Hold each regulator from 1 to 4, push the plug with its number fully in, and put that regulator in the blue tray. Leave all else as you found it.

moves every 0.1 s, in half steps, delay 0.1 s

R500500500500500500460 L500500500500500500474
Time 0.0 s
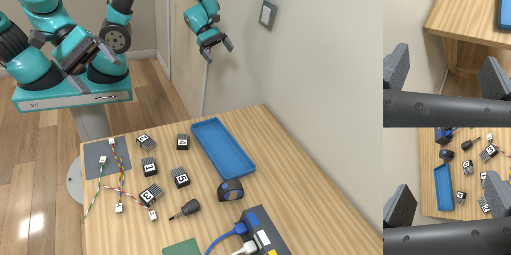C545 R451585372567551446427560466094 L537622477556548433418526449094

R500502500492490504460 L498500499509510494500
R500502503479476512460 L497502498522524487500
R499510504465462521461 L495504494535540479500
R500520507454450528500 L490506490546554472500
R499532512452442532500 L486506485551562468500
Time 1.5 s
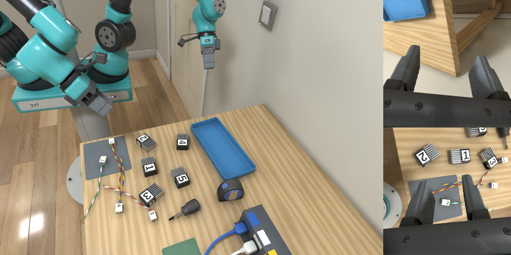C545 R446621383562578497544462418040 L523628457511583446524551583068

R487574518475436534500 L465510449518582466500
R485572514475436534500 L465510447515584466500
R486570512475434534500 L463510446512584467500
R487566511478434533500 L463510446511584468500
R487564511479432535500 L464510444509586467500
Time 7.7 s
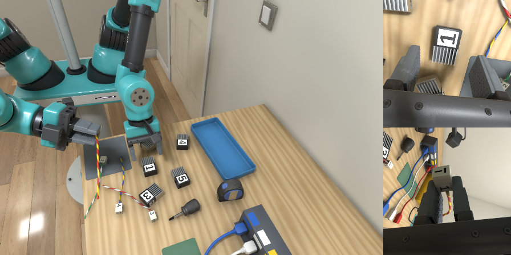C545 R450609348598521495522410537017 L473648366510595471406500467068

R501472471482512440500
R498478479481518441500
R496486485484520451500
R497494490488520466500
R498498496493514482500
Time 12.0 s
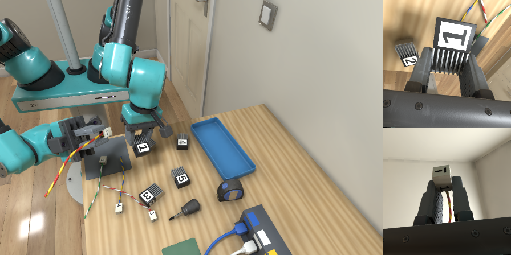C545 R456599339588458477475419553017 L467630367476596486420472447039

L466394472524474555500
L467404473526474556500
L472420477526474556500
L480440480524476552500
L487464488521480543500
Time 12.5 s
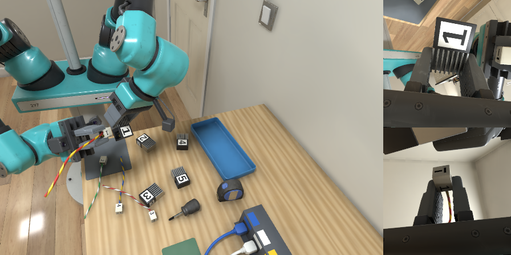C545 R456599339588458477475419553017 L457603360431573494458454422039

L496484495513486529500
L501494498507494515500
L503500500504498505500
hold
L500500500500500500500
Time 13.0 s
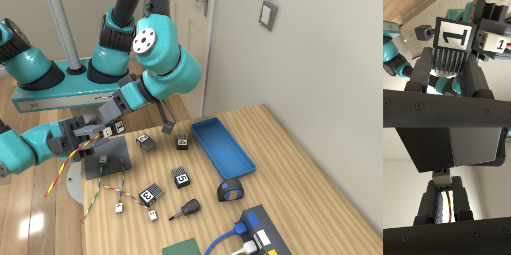C545 R456599339588458477475419553017 L456599358420559494473454415039

R500502503
R501510508500498500500
R501514513500496500500
R502510511
R502504507
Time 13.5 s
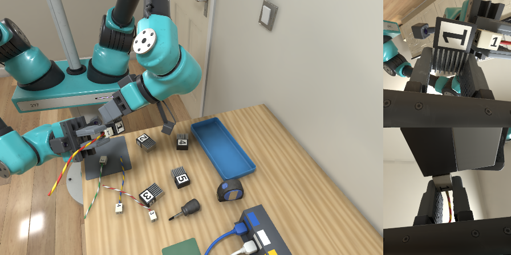C545 R456600341588458478474419552017 L456599358420559494473454415039

R501502506
R501504506499500502500
R502504507
R504504508 L500498497497500500500
R502502507500498500500
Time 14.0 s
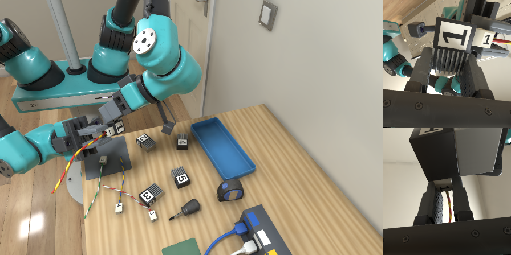C545 R457602342588458479475419553017 L456599358420559494473454415039

hold
hold
R502504507 L498498496
R504506511502496501500 L498496493496498502500
R505508514 L497496490493498502500
R505508516500496503500 L496494489
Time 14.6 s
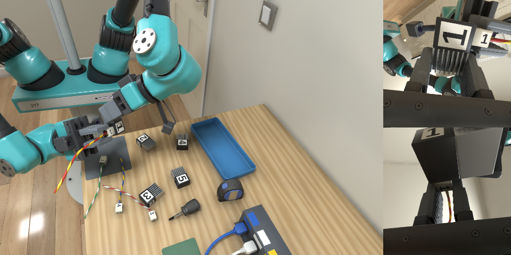C545 R457602343589458479474419552017 L456599358420559493473454415039

R505510516 L497494488493500502500
R506510519500494503500 L497494488490500503500
R507510520 L495494486
R508510523 L495492486489498502500
L496492485
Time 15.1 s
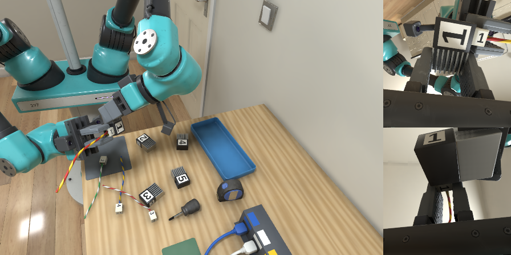C545 R457602343589459479475419552017 L456599358419559494473454415039

R509512524500492503500 L495490484488498503500
hold
L496492485
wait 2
R505506514499496502500 L497496490492500501500
R503504510497498500500 L500498497496502499500
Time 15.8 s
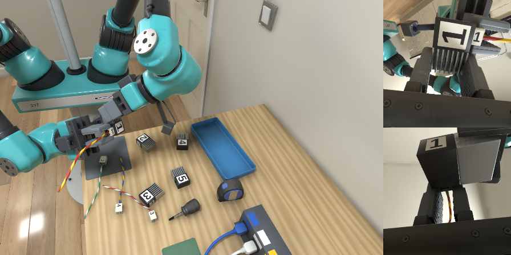C545 R458603344589459479475418552017 L456599358419559493474454415039

R502500504498500499500 L500500500498502499500
R500498500 L500502503501500498500
R500498497500500500500 L500502503503500500500
hold
hold
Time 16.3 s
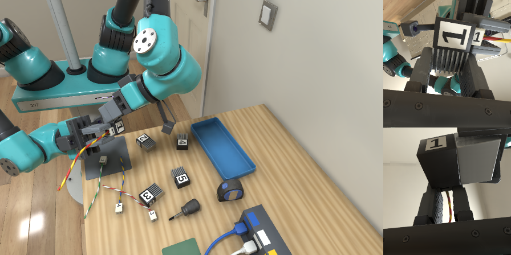C545 R458603344588458479474419552017 L456599358420559493473454416039

hold
R500498500
R500498503498500499510
R500498503498500499506 L500500500501500498500
hold
L500500497500500500500
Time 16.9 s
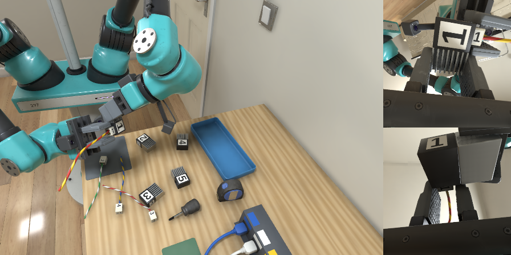C545 R458603345588458479474419553022 L456599359420560494473454415039

R499502502 L501502498501498498500
R486506502 L508506503504490488500
R468510503500498503500 L520512510511480476500
R455514504504494511500 L551526528516468462500
R456520505508486523500 L577540547520462453500
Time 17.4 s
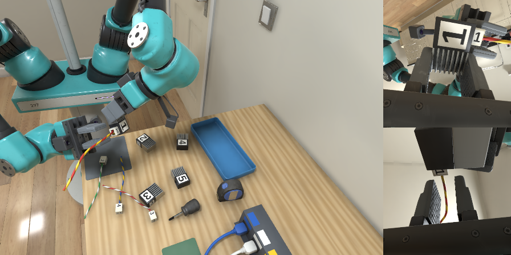C545 R453604345589460479475418552023 L459602360428569490476462411039

R471522513512480538500 L587542561519466454500
R482524514514480552540 L591546565517470460500
R490524520511486560540 L593548566516472465500
R491526523508490563540 L593550566515474466500
R495528531504494565532 L593550569515476466500
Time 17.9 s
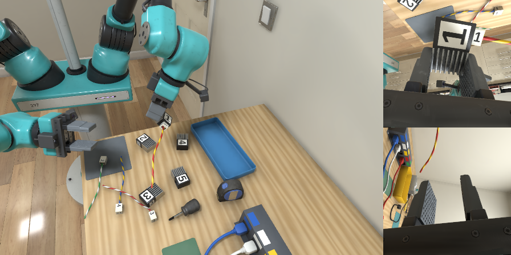C545 R447611349600502491506409541041 L483614377462591487495483402039

R498532536500498564500 L590552566514476468500
R506534546495498561500 L584550562513476469500
R511536556491498556500 L576548556511478471500
R520538564489494549500 L572548553513480472500
R528542573490486544500 L571550552514478471500
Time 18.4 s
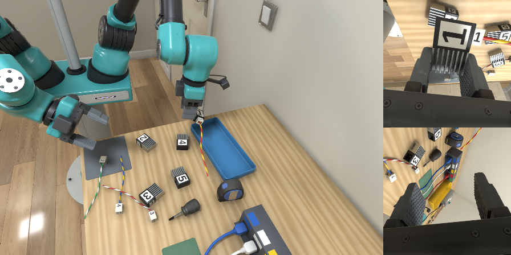C545 R448620361584554493551427545068 L505628393490599493513494401039

R532544581494480542500 L568552550514476468500
R535544581498476540500 L560552544514476468500
R534546575502476538500 L550552537514478468500
R532546571500476540500 L539548528511478471500
R529548566497478545500 L526538519508482476500
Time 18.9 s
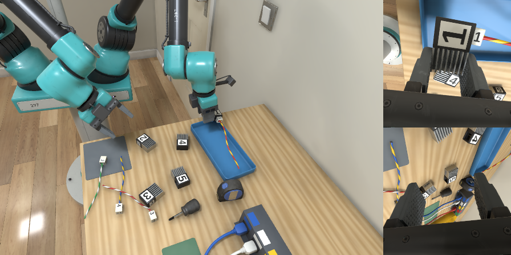C545 R456631381559580505563450559068 L521641405518598507534500406039

R526548559493482547500 L514530511507486480500
R522550548486486547500 L505518506505492486500
R519552539475490544500
R514550528471496536500 L500500500
R509544514475498524500
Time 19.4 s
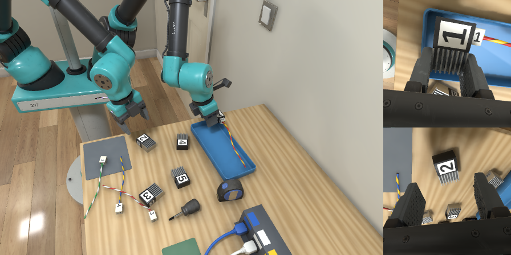C545 R463646395518598496568491573068 L524647407529595513542500409039

R502530504482500511500
R502514501
hold
R501500498500500500500
R500500500
hold
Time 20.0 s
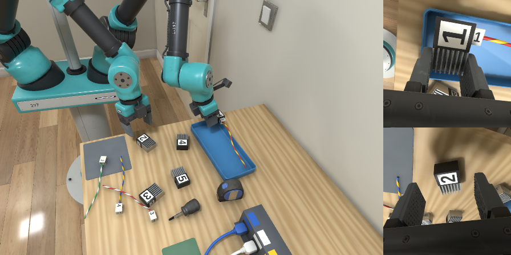C545 R463650395512598488568500573068 L524647407528595513542500409039

R498512499500500500497 L500510500
R500538497 L500534497502500497500
R501554496501500498497 L500550497
R502550497 L498550499
R501536498500498500500 L499540502
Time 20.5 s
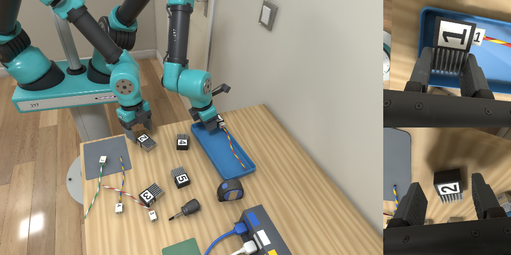C545 R463657395513598488568500573062 L524653406530594514542501409039

R501524498 L498532503
R500514500 L498518503
hold
hold
hold
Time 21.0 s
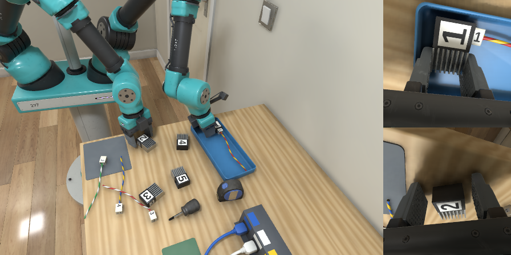C545 R463663395513598488568500574062 L523660407530594514542500409039

R500500500500500500460 L500500500500500500510
R500500500500500500460 L500500500500500500506
R500500500500500500460
R500500500500500500460
R500500500500500500460
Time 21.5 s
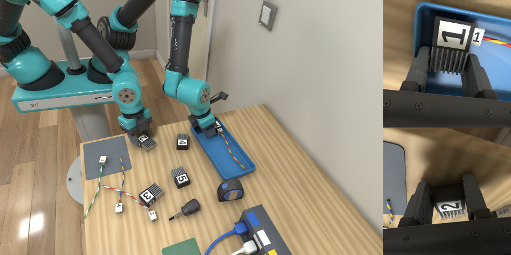C545 R463663395513598488568500574040 L523660407530594514542500409045

R500500500500500500490
R500500500500500500490
R500500500500500500490
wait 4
R500482500 L500484500
R500464500501502498500 L498466499
R500446500510512493500 L496452499503494502500
R498438499521522485500 L493448500508484506500
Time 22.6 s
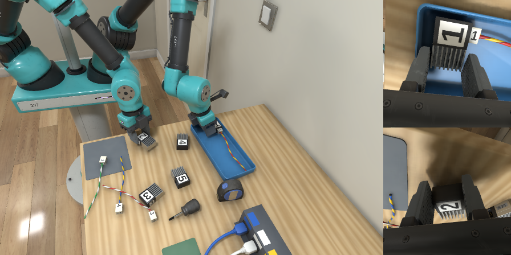C545 R463659395513598489568499573039 L523657407530594514542500409045

R495434494528532479500 L486450499515472513500
R491438488535540473500 L478456496522462521516
R484440481538546468500 L467460491525454526500
R477434471543552465500 L455456487529448529500
R468430462546552464500 L445452480530446530500
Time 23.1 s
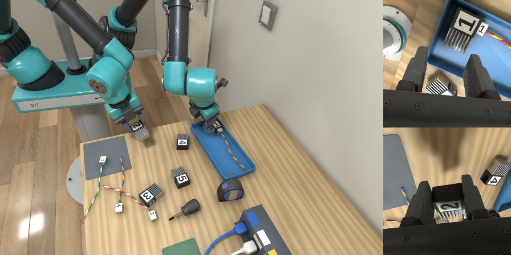C545 R461641392537592509584462538039 L517643406505593536567523430060

R465432457546552464500 L441452476530446530500
R466434452544552463500 L433452470530446530500
R463440453544552463500 L429454468530446530500
R463444453546552464500 L426456463530444530500
R466450452546554464500 L421458459532444531500
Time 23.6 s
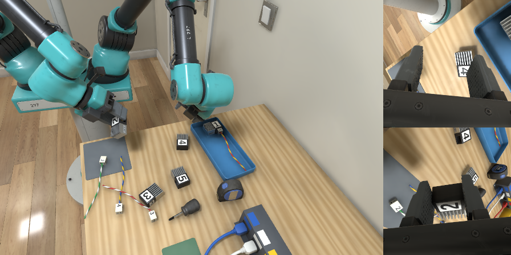C545 R453625381569571516573434482039 L502631400464579550580554473061

R472460460546552464500 L420460456530444530500
R476466465546554462500 L417462454530444530500
R483476475539546467500 L420466453529444531500
R490486483531536475500 L421472452529444531500
R496496492518522486500 L426476453530444530500
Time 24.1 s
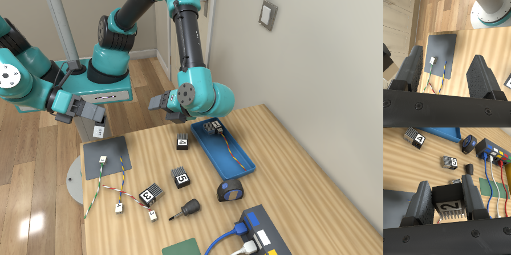C545 R446614371592539498524437426039 L478620387419547534558575533061

R498500499508508493500 L427480451530444530500
L433486456529444531500
L440492456529444531500
L446498458530444530500
R498500499 L454506461529446529500
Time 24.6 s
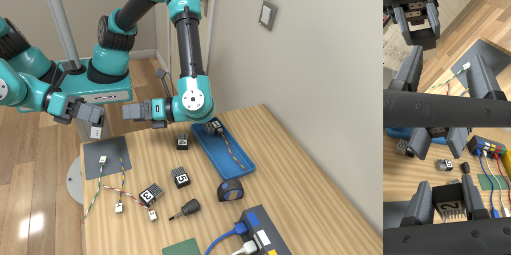C545 R445613370594534494517441421039 L461616375402520501515571569061

L465512469522460521500
L472516477511480508500
L479512487503494502500
L491506496
hold
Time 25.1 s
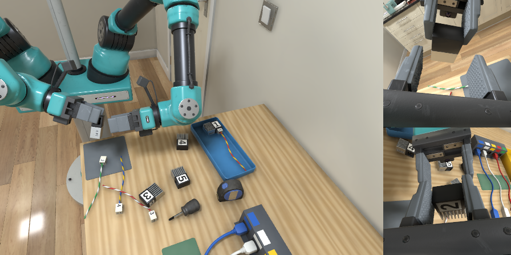C545 R445613370594534494517441421039 L451618368403507475484560578061

hold
L497502498500500500497
L481510486501498498500
L463518473501498498497
L461520472
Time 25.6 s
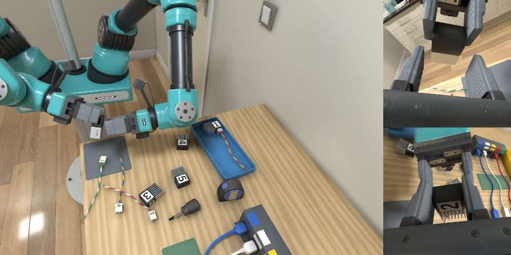C545 R445613370594535494517441421039 L448620366404508474483560578055

L467518478501500498500
L478512486
L487508491
hold
hold
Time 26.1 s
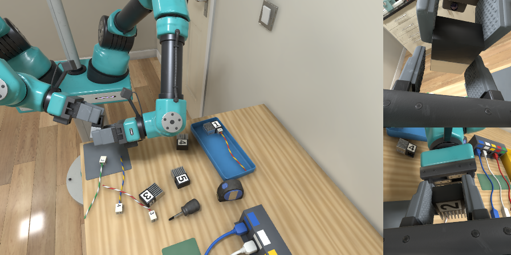C545 R445613370594535494517441421039 L442623361404508474484559579055

L499500502500500500460
L499500502500500500460
L500500500500500500460
L500500500500500500460
L500500500500500500490
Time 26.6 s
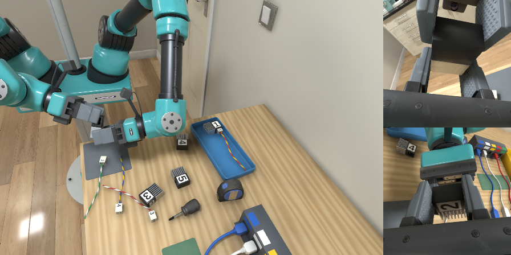C545 R445614370594535494517441421039 L442623361404508474484559579040

L500500500500500500490
L500500500500500500490
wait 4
R500500500500500500510
hold
hold
hold
R493498500 L511498506506500505500
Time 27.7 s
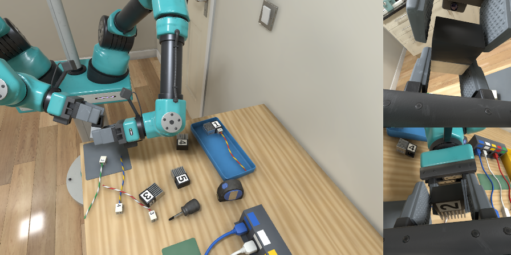C545 R445613370594535494517441421049 L442623361404508474484559579039

R479492502 L527492517518498513500
R465486504 L548486533524498518500
R452484504499498502500 L567484544525500521500
R451488506494492511500 L578482550525500521500
R459500505488482526500 L578482553523500519500
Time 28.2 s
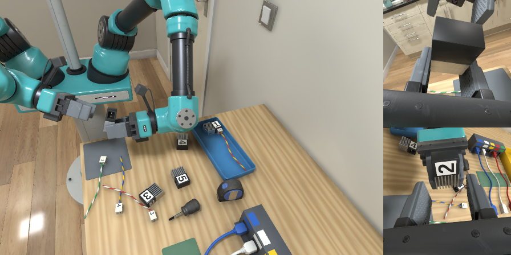C545 R438611371594535494517440422049 L451621368404501474477544587039

R472512504484474535491 L568484545521500518500
R483524500482470541500 L552488534521500518500
R492538497481470543500 L532492521519500514500
R504554495480468547500 L516496512511500508500
R509566492478466551500 L505498504
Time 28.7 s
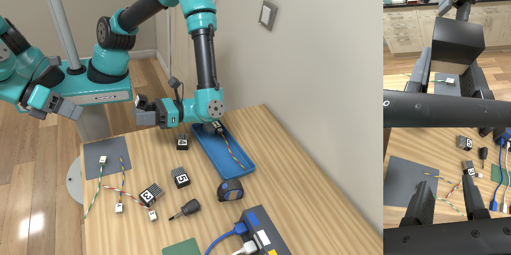C545 R431615372578562508552441438040 L467617378404491472471522593039

R517576490476466549500
R520580490477466548500
R522586491478464551500
R522584491476464549500
R520584490476464549500
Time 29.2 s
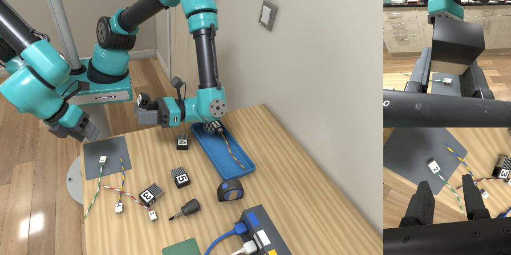C545 R434635369540591512589465472040 L468617379404490472471520594039

R513576492477468548500
R506558495482474539500
R502536497487480525500
R500520497492490514500
hold
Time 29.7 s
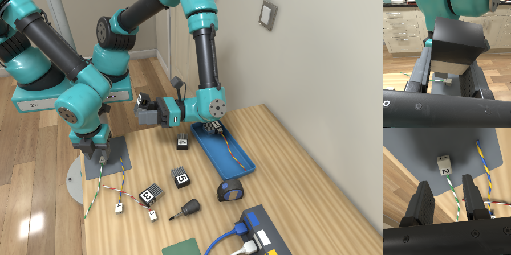C545 R437652367502600501600498502040 L468617379404490472471520594039

hold
R502504501500500500496
R501522496
R502542491500500500492
R502546491
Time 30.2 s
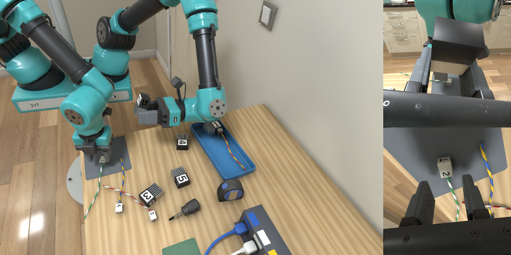C545 R437656366500600500600500503040 L468617379404490472471520594039

R500538493
R499524494
R500514497
R500506500
hold
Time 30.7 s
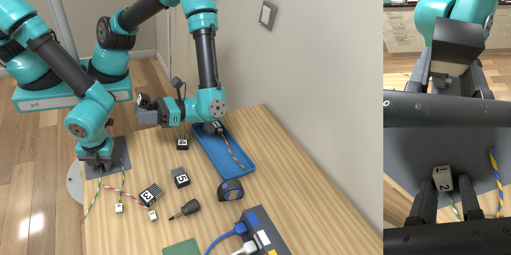C545 R437664365500600500600500503032 L468617379404490472471520594039

hold
R500498500500498500468
hold
hold
hold
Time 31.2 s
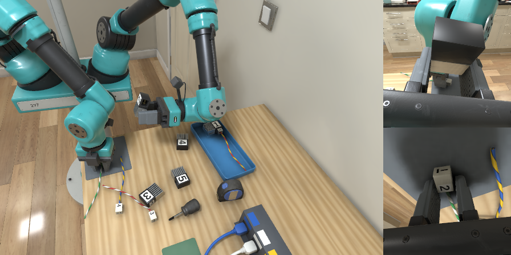C545 R437664365500600500600500504020 L468617379404490472471520594039

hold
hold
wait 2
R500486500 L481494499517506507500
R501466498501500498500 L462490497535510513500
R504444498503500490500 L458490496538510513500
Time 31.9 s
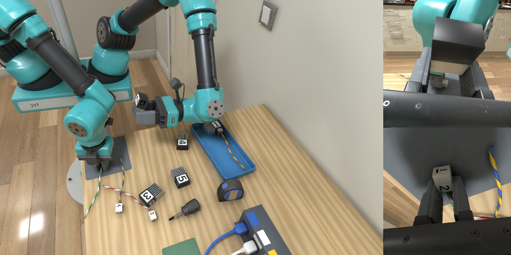C545 R437661365500600500600500504017 L465616378404489474473510596039

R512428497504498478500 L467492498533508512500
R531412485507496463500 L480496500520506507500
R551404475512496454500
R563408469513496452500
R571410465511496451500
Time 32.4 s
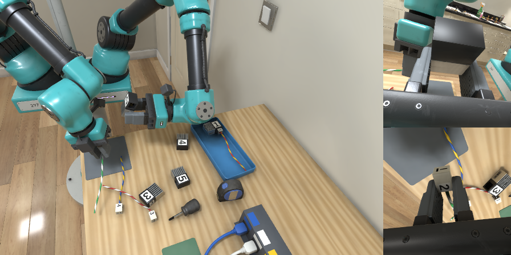C545 R447637361533594508594467505017 L459615378404487477478490597039

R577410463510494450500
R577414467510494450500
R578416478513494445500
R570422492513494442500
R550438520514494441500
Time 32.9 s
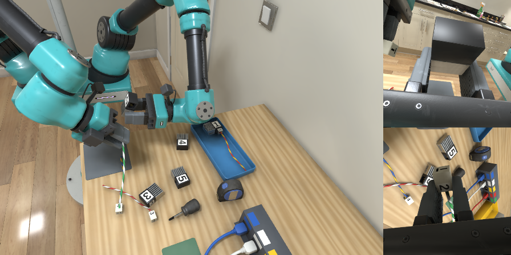C545 R466616354568571518572430504017 L459615378404487477478490597039

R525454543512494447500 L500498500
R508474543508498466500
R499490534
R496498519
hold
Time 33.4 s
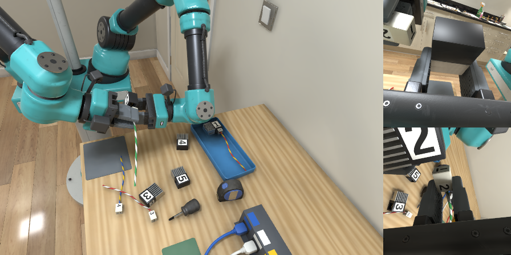C545 R470608363586545523547412500017 L459615378404487477478490597039

hold
hold
R500506507504488501500
R499510514509478502500
R498508513509482502500
R498500509 L500500500
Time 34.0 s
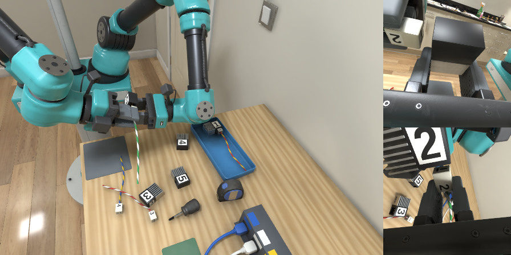C545 R470609365583545532547412501017 L459615378404487477478490597039

R500500507
R500500507
R498500506
R499498504
R498498506 L501500498503500500500
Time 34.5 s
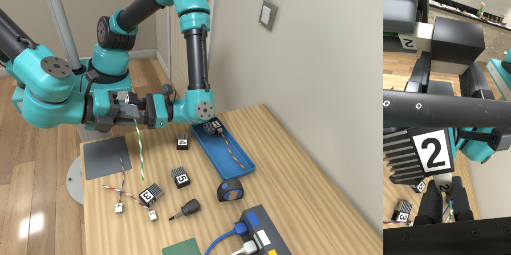C545 R469609367582545535547412501017 L459615378404487477478490597039

R498498509500498500500 L501500496
R497500508
L501500496502498501500
hold
L502500497
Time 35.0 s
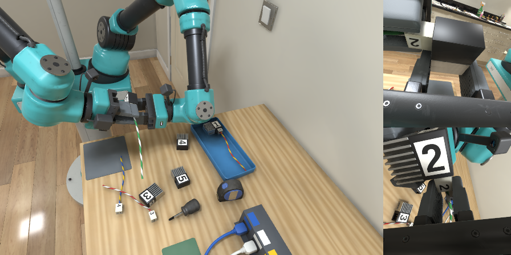C545 R469608367582545535547412501017 L459615378404488476478490597039

hold
R498500509 L504500495
R499500512500496500500 L503500492504500501500
R497498515 L503500490506498502500
R497500518500496500500 L503500490
R497498520500494500500 L504500488506498502500
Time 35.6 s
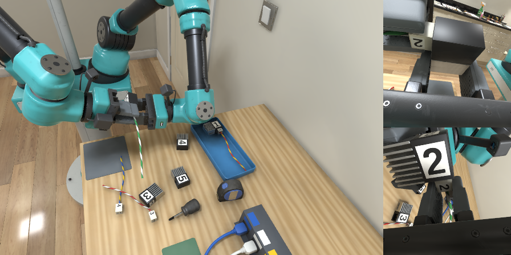C545 R469608368582545535547412502017 L459615378404488476477489597039

R496500522 L505500486509498502500
R497500525
R497500525 L506500485
R498500523
R498500523503492500500 L506502485510498503500
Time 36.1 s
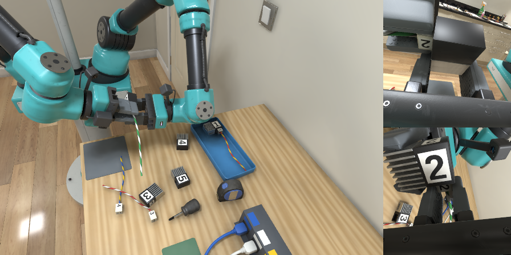C545 R469608369582545534547412503017 L459615377404488476477490597039

hold
hold
R498500523
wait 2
R500502517503496502500 L506500492508498503500
R502502511503500502500 L505500496505500504500
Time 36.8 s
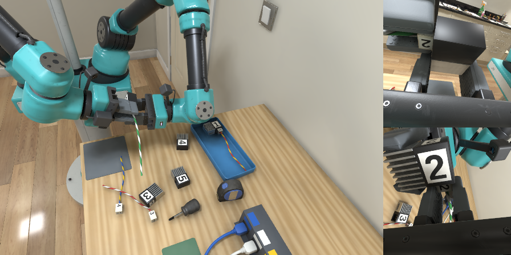C545 R469608369582545535547412503017 L459615378404488476477490597039

R502502504 L503498500503500502500
R500502500503502500500 L500498503502500501500
R501502498 L500498503500500500500
L499498502497500500500
hold
